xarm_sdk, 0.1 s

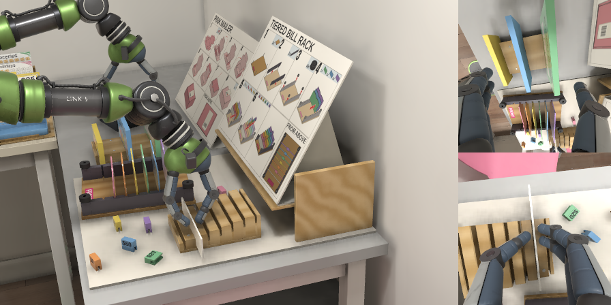R 577 -239 65, -8 -34 -94, -100 4 7, 11, tips 0 -15 145, 12 14 147, -12 13 147. L 551 246 165, 0 0 -100, 96 -28 0, 126, tips 0 75 145, 12 -74 146, -12 -74 147. Base. Camera 352 -1324 691, 25 88 -41, 95 -29 -5
right.set_servo_cartesian([576.6, -238.6, 64.6, 175.7, -20.2, -91.0])
right.set_gripper_position(74)
right.move_thumb(0.0, -14.6, 145.4)
right.move_index(11.5, 13.6, 146.5)
right.move_middle(-11.5, 13.4, 146.8)
left.set_servo_cartesian([550.8, 245.7, 165.2, -180.0, -0.2, 73.7])
left.set_gripper_position(850)
left.move_thumb(0.0, 74.8, 145.2)
left.move_index(11.5, -73.5, 146.3)
left.move_middle(-11.5, -74.3, 146.7)
base.move(0.0, 0.0, 0.0)

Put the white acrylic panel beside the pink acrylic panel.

right.set_servo_cartesian([576.6, -238.0, 59.7, 175.8, -20.1, -91.0])
right.set_gripper_position(73)
right.move_thumb(0.0, -14.3, 145.2)
right.move_index(11.5, 12.9, 145.9)
right.move_middle(-11.5, 13.7, 146.4)
left.set_servo_cartesian([550.9, 245.6, 165.1, -180.0, -0.1, 73.7])
left.move_thumb(0.0, 74.7, 145.3)
left.move_index(11.5, -73.6, 146.3)
left.move_middle(-11.5, -74.4, 146.6)
base.move(0.1, -0.1, 0.0)
